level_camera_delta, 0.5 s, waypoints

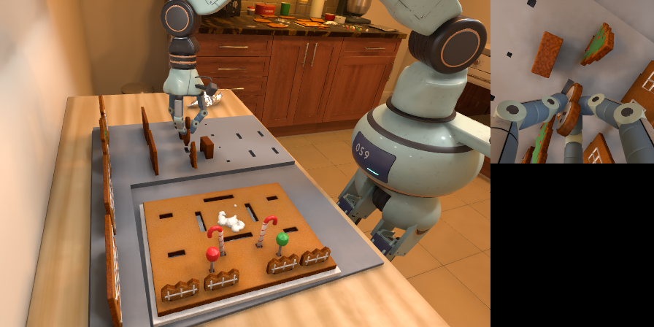R -115 363 688, 4 99 -12, -93 -1 -37, 5, tips 0 -14 146, 7 6 144, -7 6 144. Base. Camera 447, 5 55 83, 100 -10 0

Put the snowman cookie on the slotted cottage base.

R537431460501528498495t500508495i495494496m505493496 B500500500
